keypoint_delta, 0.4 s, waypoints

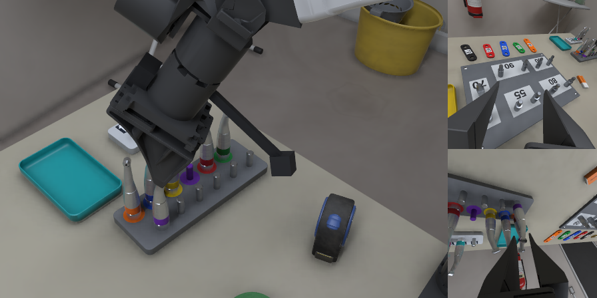R -57 421 398, -53 85 -1, -19 -12 -98, 22. L -320 394 -31, -20 43 88, 97 -4 24, 75. Camera 528, 2 69 72, 100 -2 0

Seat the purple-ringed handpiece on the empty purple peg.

R500502500495498480503503520 L500500500
